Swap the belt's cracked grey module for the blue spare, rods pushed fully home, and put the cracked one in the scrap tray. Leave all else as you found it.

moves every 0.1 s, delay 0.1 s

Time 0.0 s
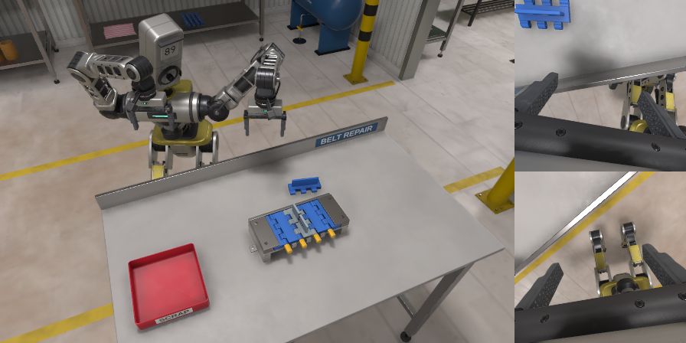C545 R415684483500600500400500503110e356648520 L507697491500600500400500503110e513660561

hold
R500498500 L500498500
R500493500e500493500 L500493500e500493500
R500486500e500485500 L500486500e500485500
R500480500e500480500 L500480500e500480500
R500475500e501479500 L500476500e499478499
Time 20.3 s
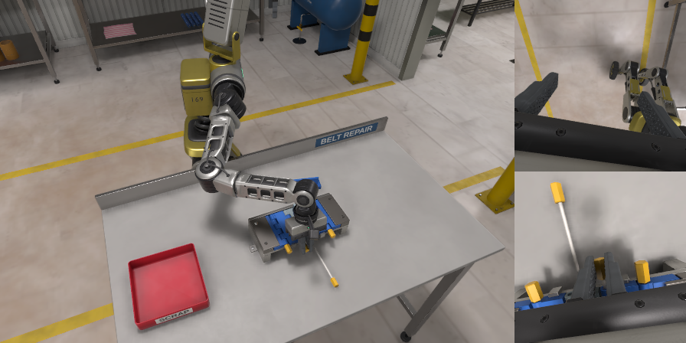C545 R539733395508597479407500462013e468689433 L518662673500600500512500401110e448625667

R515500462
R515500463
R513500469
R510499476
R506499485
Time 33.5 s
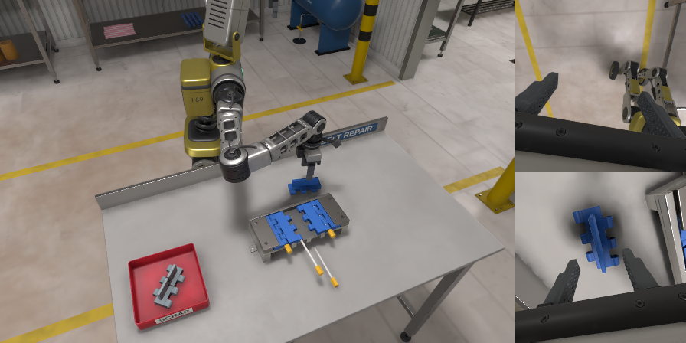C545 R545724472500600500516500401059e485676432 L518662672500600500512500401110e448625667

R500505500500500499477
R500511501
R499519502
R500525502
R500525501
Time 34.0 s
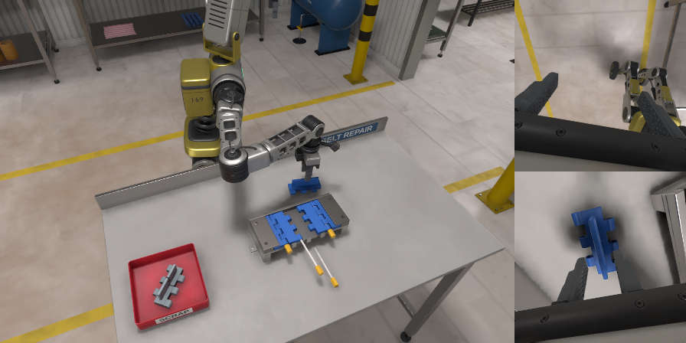C545 R545730473500600500516500401036e484676432 L518662672500600500512500401110e448625668

R500521500
R500516500
R500513500
hold
R500502500
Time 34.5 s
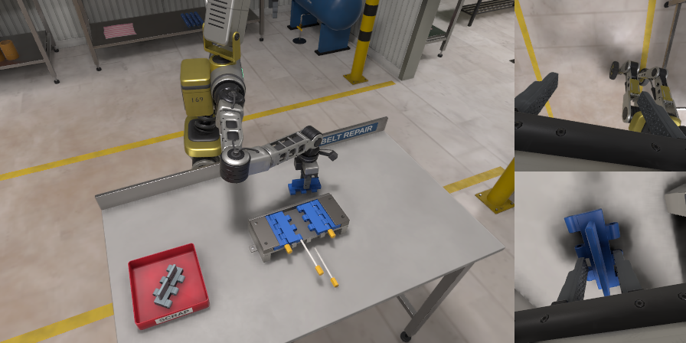C545 R545740473500600500516500401036e485677432 L518662672500600500512500401110e448625668

hold
R500500500500500500470
hold
hold
hold
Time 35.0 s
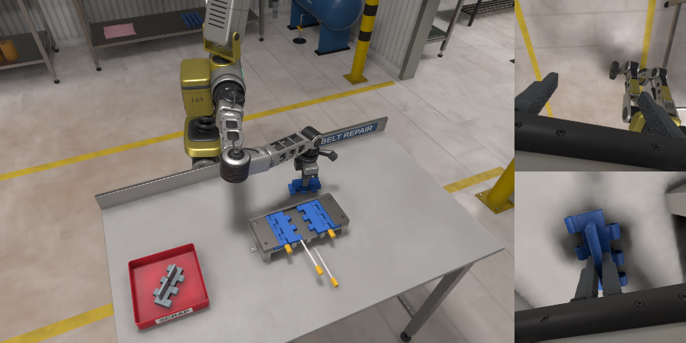C545 R545740473500600500516500401007e485677432 L518662672500600500512500401110e448625668

hold
R500500500500500500497
R500500500500500500504
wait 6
R501500500
hold
hold
hold
R500492500
R500483500
R500470500
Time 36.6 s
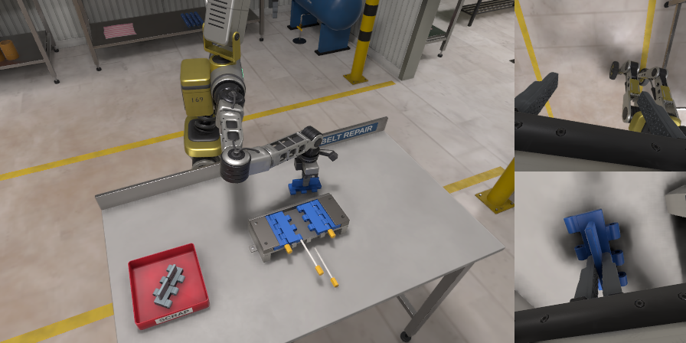C545 R545739473500600500516500401007e485677432 L518662672500600500512500401110e448625668

R500460499500502500500
R499456492500507501500
R497460484500512501500
R495473478500516500500
R495485475500518500500e486501498
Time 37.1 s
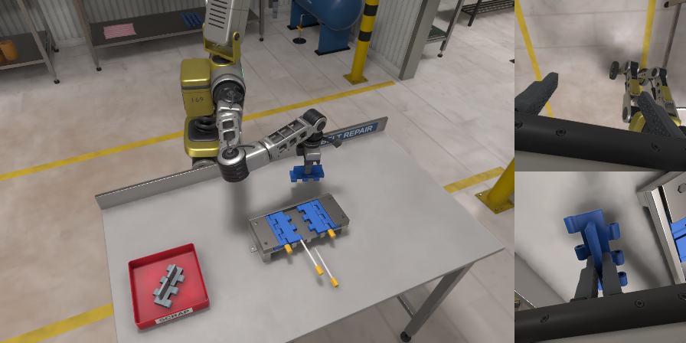C545 R544719469500600500506500400007e483676432 L518662672500600500512500401110e448625668

R495494475500519500500e486503499
R496498475499519500500
R495500475499519500500
R495500475500519500500
R495500475500519500500
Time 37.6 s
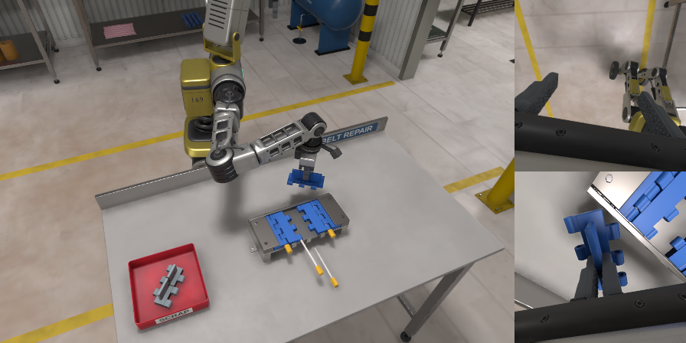C545 R542715456500600500472500404007e476676432 L518662672500600500512500401110e448625667

R495500475500518500500
R495499475499518500500
R495499474499519500500
R495500475500519500500
R495500475500519500500
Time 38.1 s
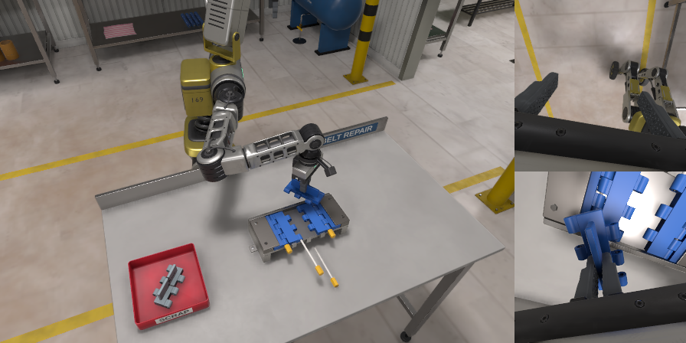C545 R539715442500600499440500420007e469675432 L518662672500600500512500401110e448625667

R495499475500519500500e495503500
R496499475500519500500
R495500475500518500500
R495501476499518500500
R496505480499515500500
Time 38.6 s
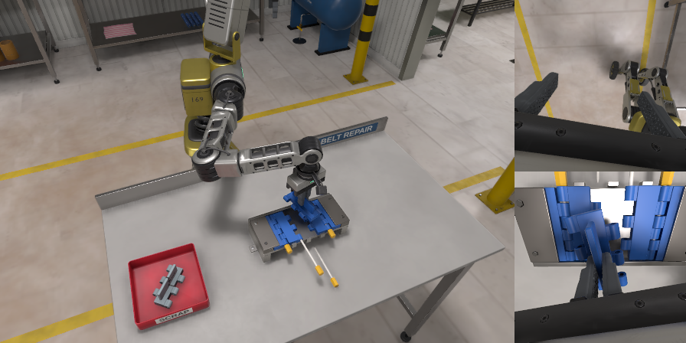C545 R537715428500600500416500446007e466676433 L518662672500600500512500401110e448625668

R497510485499512500500
R498514491499507500500
R499514496500503500500
R500509499500501500500
hold
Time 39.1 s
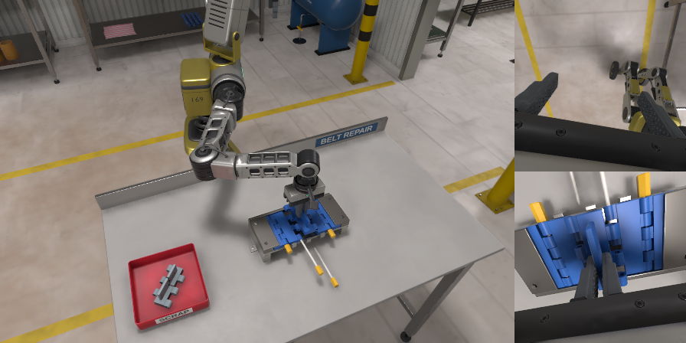C545 R535721421499600499407499462007e465675433 L518662672500600500512500401110e448625668

hold
hold
R500500500
R500503500
R499504500
R499504501
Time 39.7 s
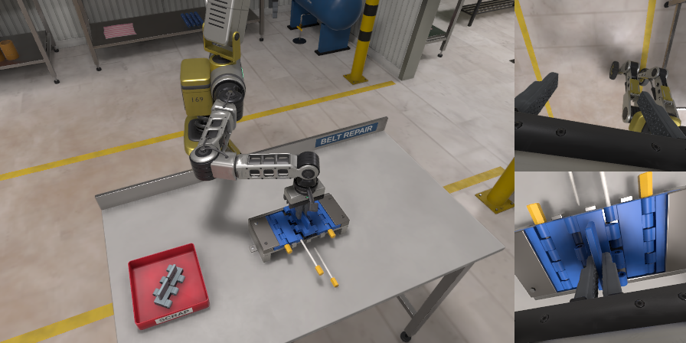C545 R535722421500600499407499462007e465675433 L518662672500600500512500401110e448625668

R500503501
R500502501
R500501501
R499501502
R499501501
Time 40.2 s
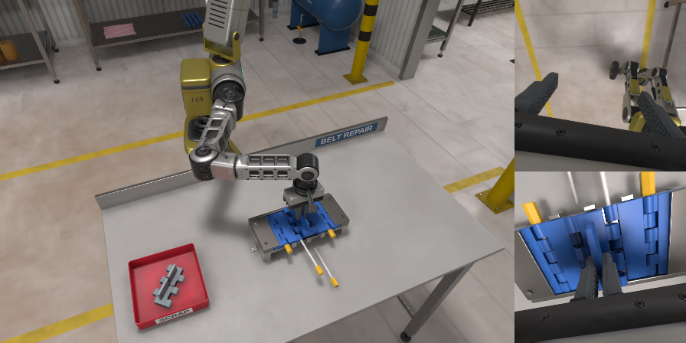C545 R535724422500600499407499462007e464675433 L518662672500600500512500401110e448625668

R500503500
R500504500
R500505500
R500505500
R500504500
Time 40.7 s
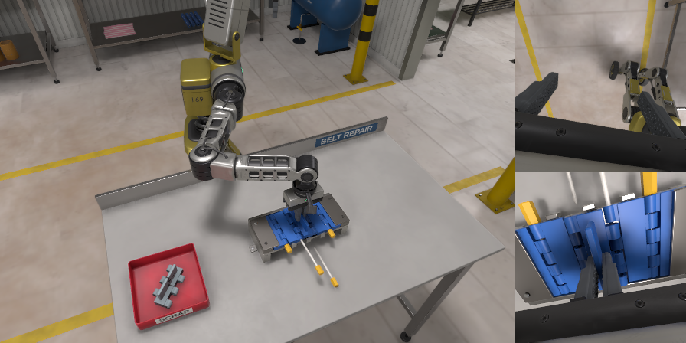C545 R535726422500600499407499462007e464675433 L518662672500600500512500401110e448625668

R500503500
hold
R500500500
hold
hold
R500500500500500500528
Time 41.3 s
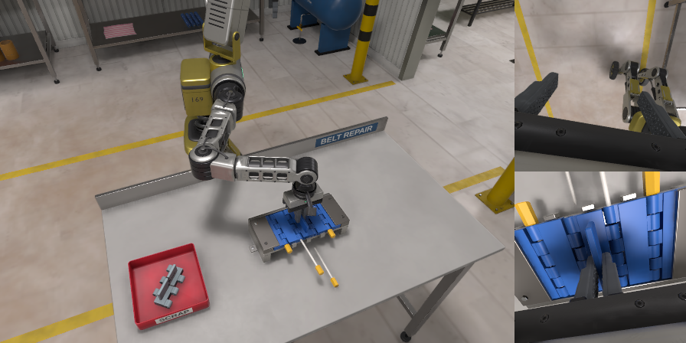C545 R535727422500600499407499462007e464675433 L518662672500600500512500401110e448625668

hold
hold
hold
R501497499
R502491497
R504486489
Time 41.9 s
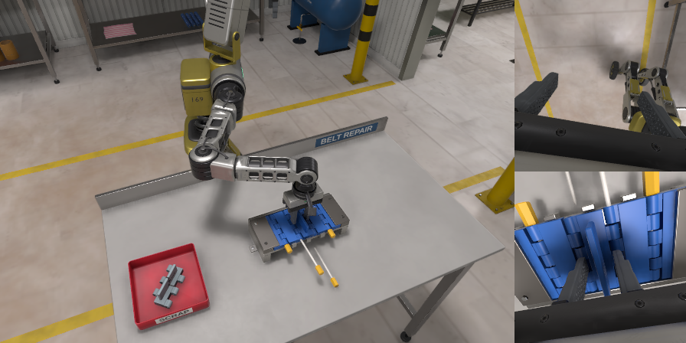C545 R535727422500600499407499462035e464675433 L518662672500600500512500401110e448625668

R508483478
R512485467499500499500e520503497
R515489458498500499500e527504497
R515495451495500498500e527503498
R513501448492500497500
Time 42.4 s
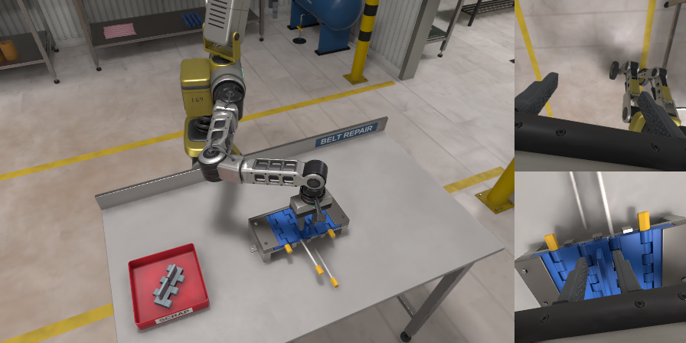C545 R540719408501600498407500463035e472676432 L518662672500600500512500401110e448625668

R510506447489500496500
R508507449488500495500
R506509457490500496500
R505513469492499497500
R504517482494499498500
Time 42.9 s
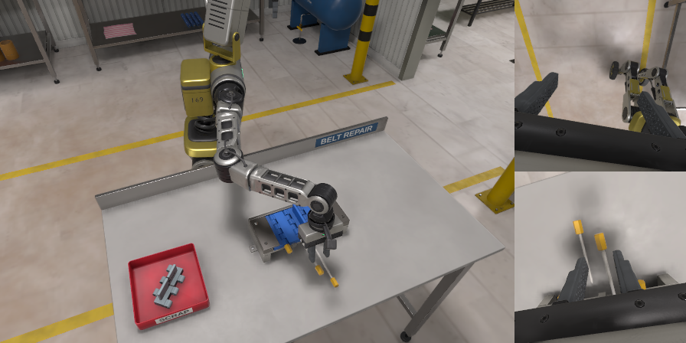C545 R545722382507598483407500463035e482676432 L518662672500600500512500401110e448625667

R501519491497500499500
R500519497
R500517499
R500512500
R500505500
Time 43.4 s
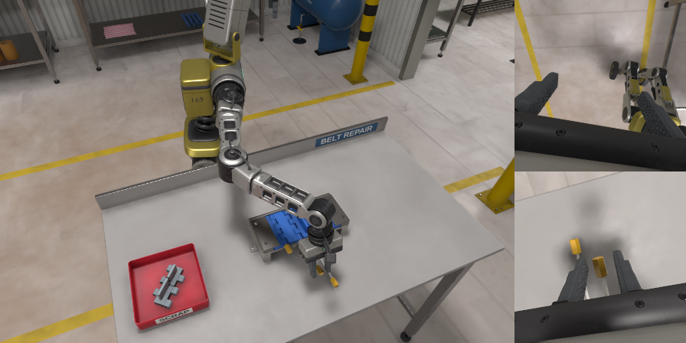C545 R546731377509597478407500462035e483677432 L518662672500600500512500401110e448625667

hold
hold
R500500500500500500464
hold
hold
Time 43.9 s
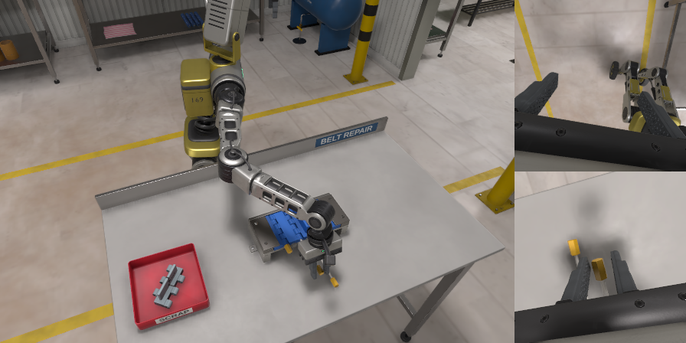C545 R546733377509597478407500462014e483677432 L518662672500600500512500401110e448625667

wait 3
R500500501
R499500504
R498500506
R497500507
R497500509
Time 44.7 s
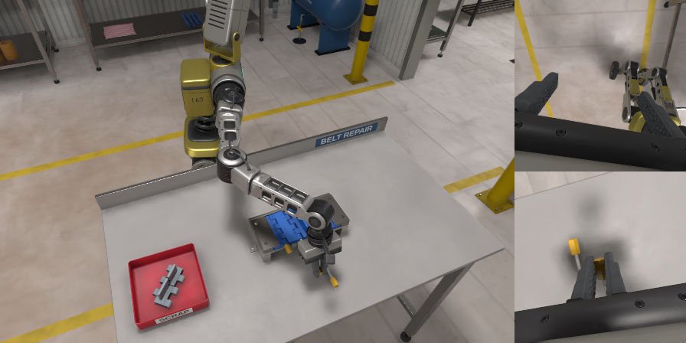C545 R546733377509597478407500462013e482676432 L518662672500600500512500401110e448625667

R497500510
R497500510
R497501508
hold
hold
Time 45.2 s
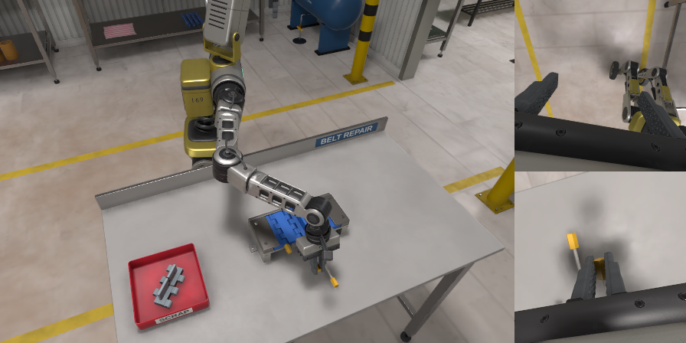C545 R545733380510597477407500462013e479676432 L518662672500600500512500401110e448625667

hold
R497500510
R494500517
R491500524e480499500
R489501528
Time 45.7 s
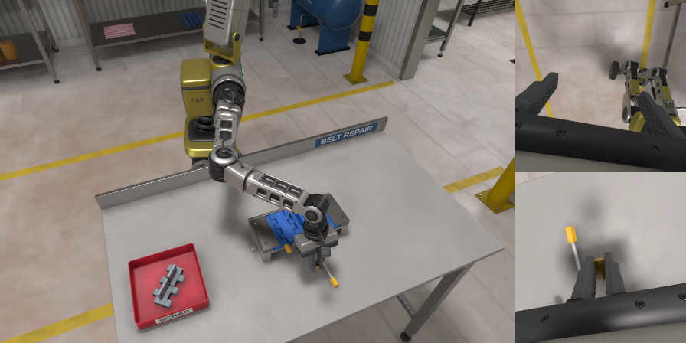C545 R544732383510597477407500462013e477675432 L518662672500600500512500401110e448625667

R488501530
R488501531
R489501528
R490500524
R492500520
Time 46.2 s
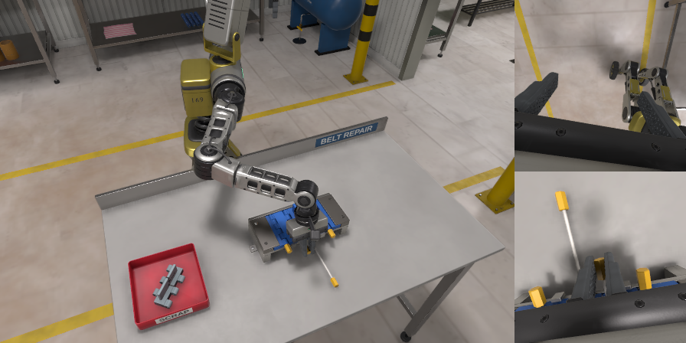C545 R539733395510597476407500462013e466674433 L518662672500600500512500401110e448625667

R493500517
R494500515
R494500514
R495500511
hold
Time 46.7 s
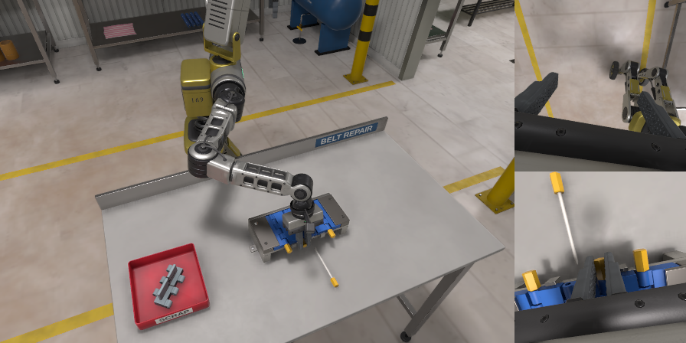C545 R537733400510597476407501462013e462672434 L518662672500600500512500401110e448625667

hold
hold
R498500505
R499500502502500502514e503504499
hold
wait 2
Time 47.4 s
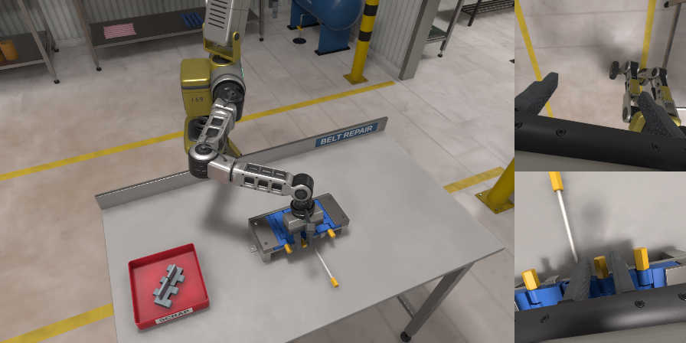C545 R537733401509597477407500462027e463673434 L518662672500600500512500401110e448625668

R500500499
R502496495
R506492488
R513491479
R520493472499500499509
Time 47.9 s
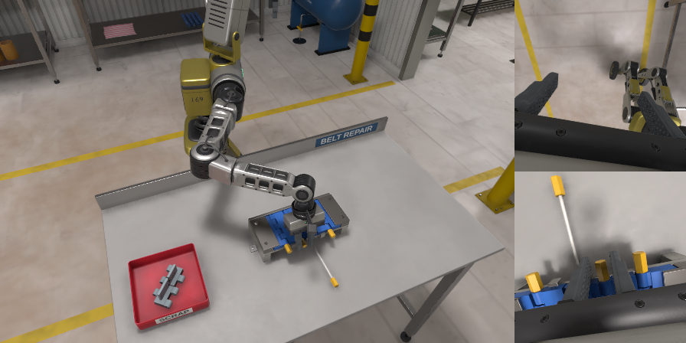C545 R538731398509597478407500462027e465673433 L518662672500600500512500401110e448625668

R530501467
R536510466498500499500
R536513468
R532512471497500499500
R524508479
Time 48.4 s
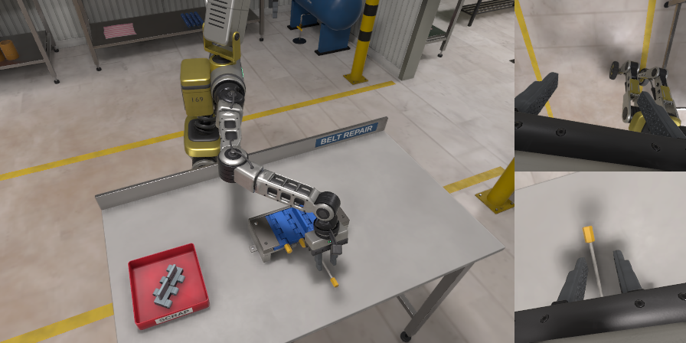C545 R553733382510597477407500462036e486677433 L518662672500600500512500401110e448625668

R515505486
R507502493
R503501497
hold
hold
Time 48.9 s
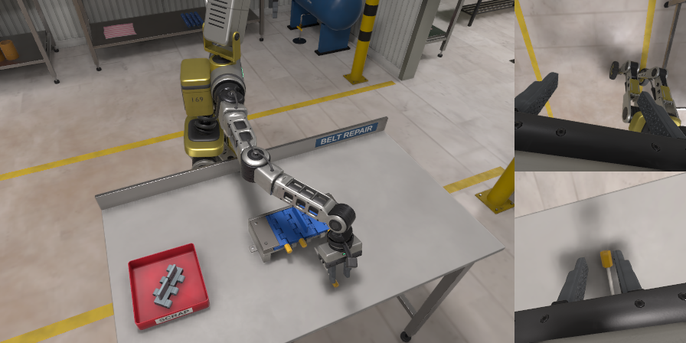C545 R561735375510596475407500462036e500679436 L518662672500600500512500401110e448625668

R498506499500501500500
R495512498500503500500
R495515498500503500500
R497515499499502500500
R499514500
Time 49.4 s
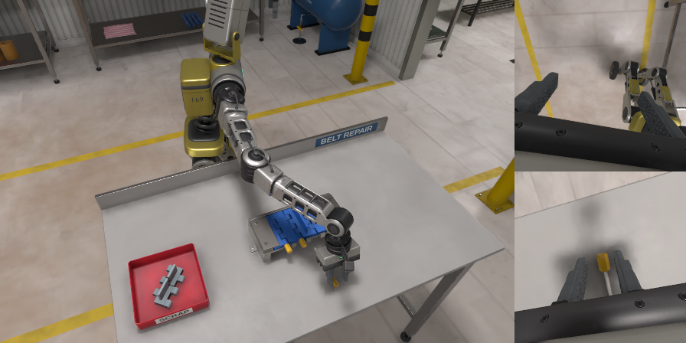C545 R559739375510596474406500465036e499680435 L518662672500600500512500401110e448625668

R500511500
R500507499
hold
hold
hold
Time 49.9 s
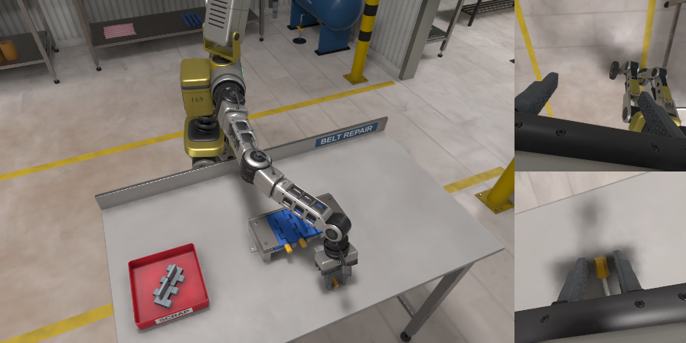C545 R559744374510596474406500466036e500681436 L518662672500600500512500401110e448625668

R500500501500500500464
hold
hold
hold
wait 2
R500495500
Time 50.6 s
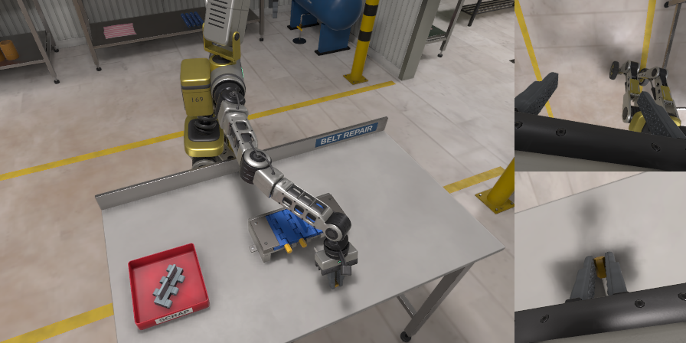C545 R559744375510596474406500466015e499681436 L518662672500600500512500401110e448625668

R500489500
R502483500501499501500
R504479501502498501500
R505479502502498501500
R503483502502498500500
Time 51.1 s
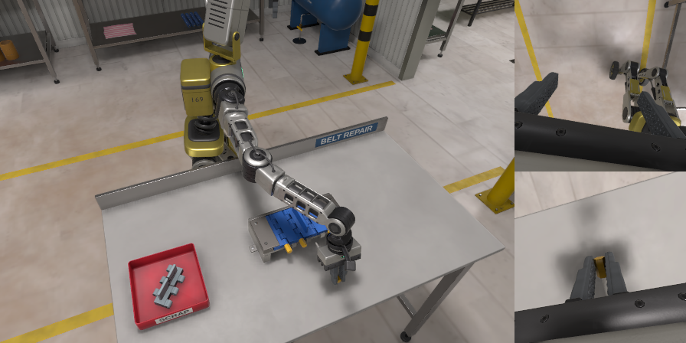C545 R560736375509597476407500464015e501680436 L518662672500600500512500401110e448625668

R500488504
R499493505
R499496503
hold
hold
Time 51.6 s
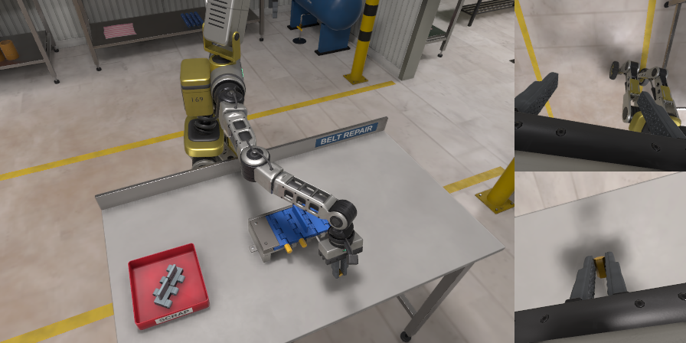C545 R560732377510597477407500463015e500679436 L518662672500600500512500401110e448625668

hold
R499500502
R499500504
R498500504
R498500505
R497500505500499501500
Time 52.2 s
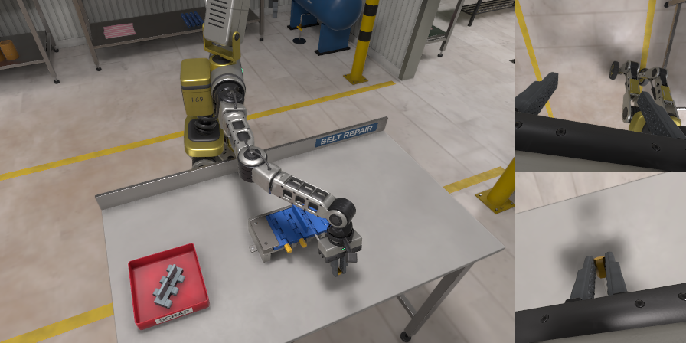C545 R560732378510597477407500463015e498679435 L518662672500600500512500401110e448625668

R497500505
R497501506
R497501508501500500500
R497500508
R497500509
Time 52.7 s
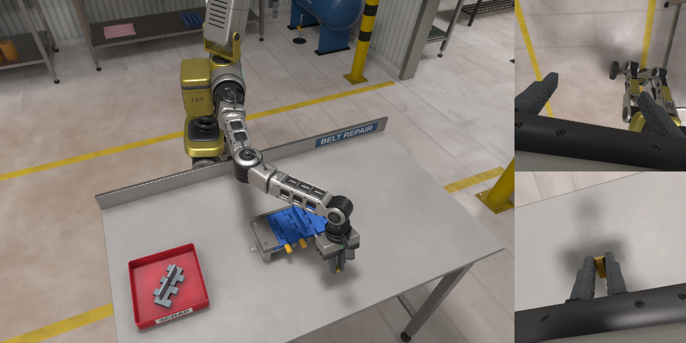C545 R559732380510597477407500463015e494678434 L518662672500600500512500401110e448625668

R497500509
R497501509
R497501510
R497500510
R497500510
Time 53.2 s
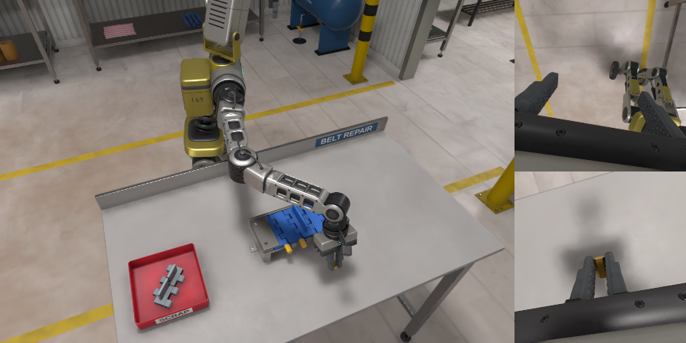C545 R557732383510597477407500463015e491677433 L518662672500600500512500401110e448625668

R496500509
R497501508
hold
hold
R499500505
R497500510
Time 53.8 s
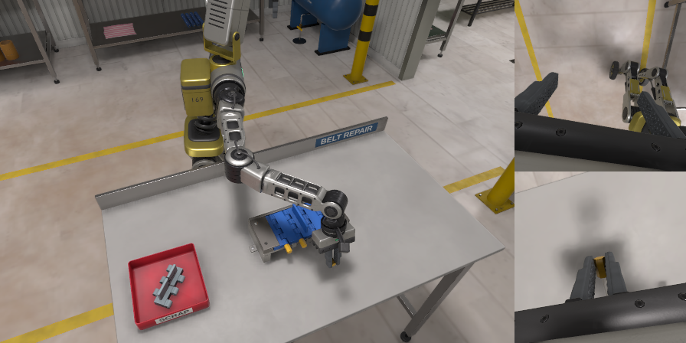C545 R557732385510597477407500463015e488677433 L518662672500600500512500401110e448625668

R494500516
R491500522
R489501527e480498498
R488501530e479500498
R488501530
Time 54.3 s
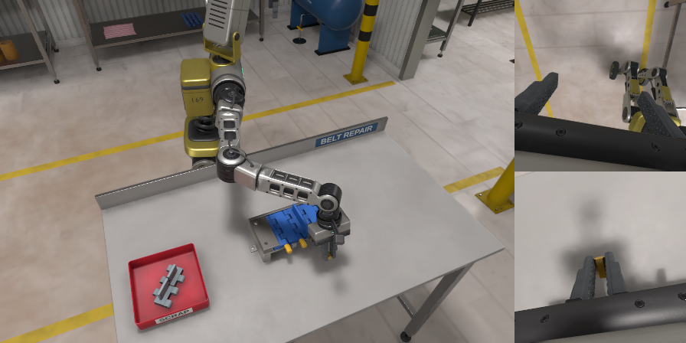C545 R554732392510597476407501463015e481676432 L518662672500600500512500401110e448625667

R490501527
R491501523
R492500519
R493500516
R494500515
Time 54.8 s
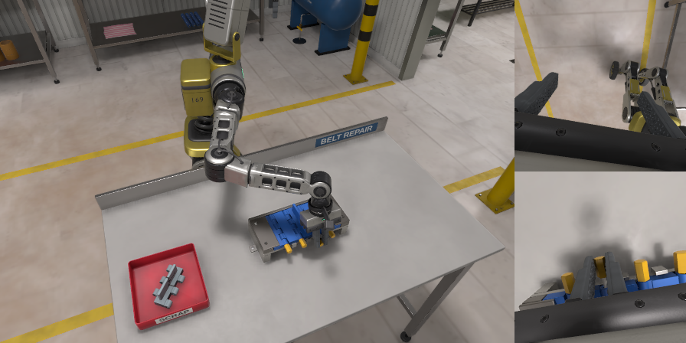C545 R550732402510597476407500463015e474675432 L518662672500600500512500401110e448625667

R495500514
hold
hold
R497500507
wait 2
R499500504
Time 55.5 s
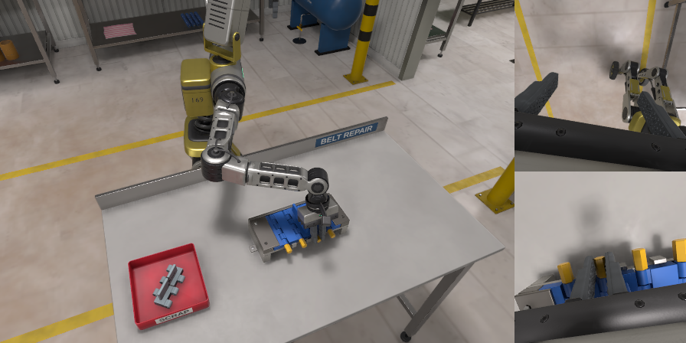C545 R548732405510597476407501463015e472675432 L518662672500600500512500401110e448625667

R499500502501499501512
R500500502501500501500
R499500501501500501500
R500500500
R500499500
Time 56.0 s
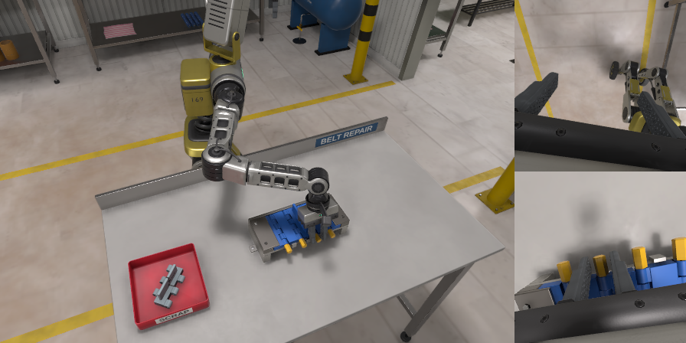C545 R548732406509597477407500462027e472675432 L518662672500600500512500401110e448625668

R501494499
R501487498
R502477496
R501468496501500500500
R496462504503500501500
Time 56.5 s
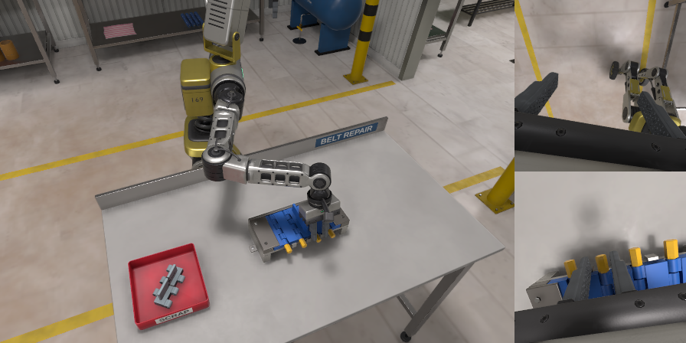C545 R549724404509597477407500462027e473675432 L518662672500600500512500401110e448625668

R489461514505500502500e501503499
R485465520506500503500
R485473522506500503500
R488482518505500503500
R492489512504500502500
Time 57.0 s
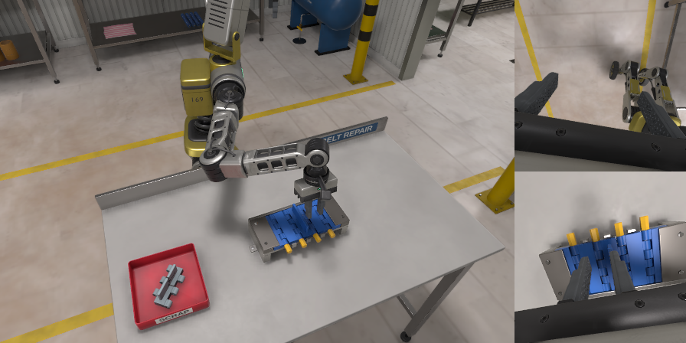C545 R542707413506599486407500462027e472675432 L518662672500600500512500401110e448625668

R496495505
R499498502
hold
hold
hold
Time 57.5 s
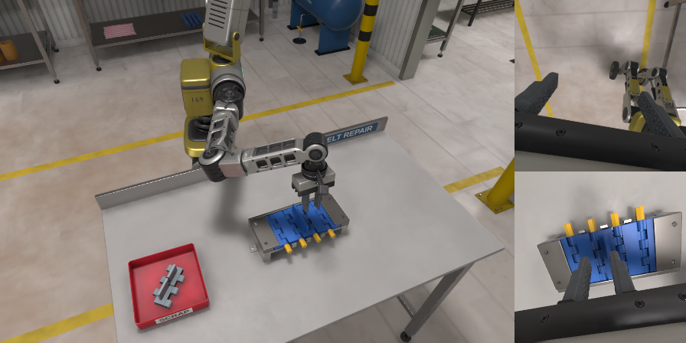C545 R541704415504599489407500462027e472675432 L518662672500600500512500401110e448625668

hold
hold
hold
hold
hold
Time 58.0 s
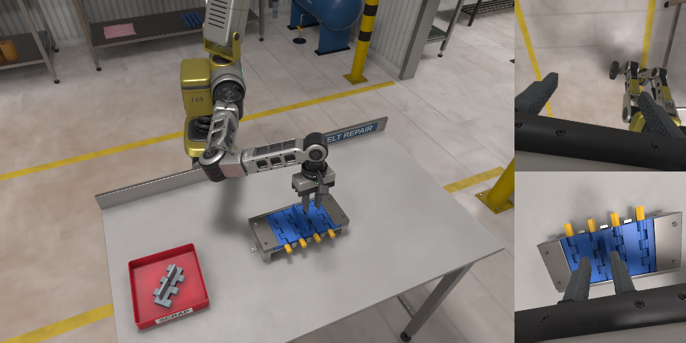C545 R541704415504599489407500462027e472675432 L518662672500600500512500401110e448625668

done
